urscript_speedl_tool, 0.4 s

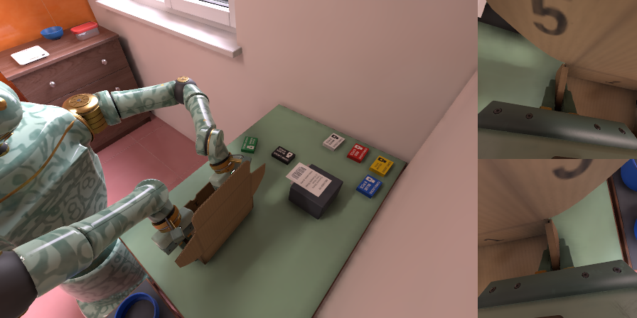R -156 662 245, 40 86 -32, -62 0 -78, 9. L -23 645 407, 39 87 -31, -63 1 -77, 9. Base. Camera 686, -4 75 66, 100 6 0

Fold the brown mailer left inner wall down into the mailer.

speedl(in_tool([0.000, 0.000, 0.000, 0.00, 0.00, 0.00]), a=5) # right
rq_move(239) # right
speedl(in_tool([-0.026, 0.000, 0.043, 0.00, 0.00, -0.01]), a=5) # left
rq_move(239) # left
set_base([0.000, 0.000, 0.000])
